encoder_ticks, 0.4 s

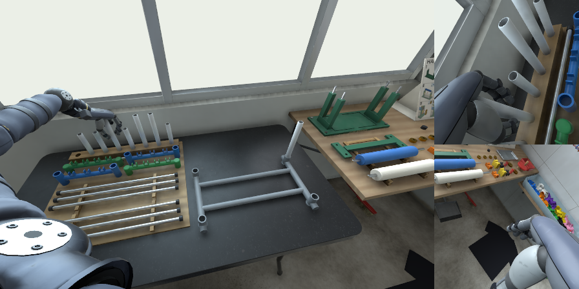R joints 98 97 -67 130 -103 96 -123, 381 -439 343, 0 0 -100, 88 -48 0, 96, tips 15 -12 123, 21 106 124, 4 106 125, -13 107 122, -28 104 102. L joints 41 85 -48 59 113 -54 -45, 464 689 129, -5 3 -100, -99 13 5, 24, tips 15 -28 124, 24 -67 125, 6 -67 125, -10 -40 65, -21 -39 59. Torso joints 641. Base. Head 26 43. Camera 125 36 618, 66 32 -68, 43 -90 0
3168,3153,1282,3523,876,3137,643,96,15,-12,123,21,106,124,4,106,125,-13,107,122,-28,104,102,2513,3011,1497,2714,3332,1428,1541,24,15,-28,124,24,-67,125,6,-67,125,-10,-40,65,-21,-39,59,641,0,0,2048,2341,2537

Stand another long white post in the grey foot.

3168,3153,1282,3523,875,3137,643,96,15,-12,123,21,106,124,4,106,125,-13,107,122,-28,104,102,2510,3007,1496,2711,3334,1433,1537,19,15,-30,124,24,-62,125,6,-64,125,-10,-40,66,-21,-39,59,641,0,0,2048,2340,2537
